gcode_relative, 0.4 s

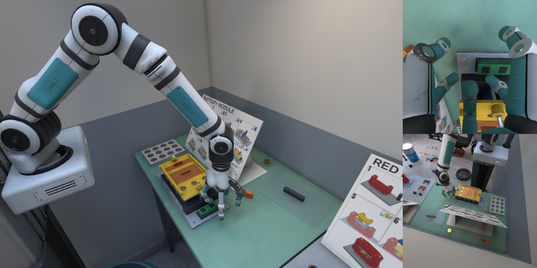R 526 -219 65, 0 10 -100, -63 78 8, 63, tips 0 -61 152, 74 -24 149, 22 30 147, 12 -17 93, -27 -9 147. Base. Camera 234 -721 656, 38 78 -49, 87 -48 -10

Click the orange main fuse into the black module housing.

G91 G1 X0.0 Y0.0 Z0.0 A0.0 B0.0 C0.0 S32.9
M100 (thumb) 0.0 29.5 -5.8
M100 (index) -10.2 3.6 -0.1
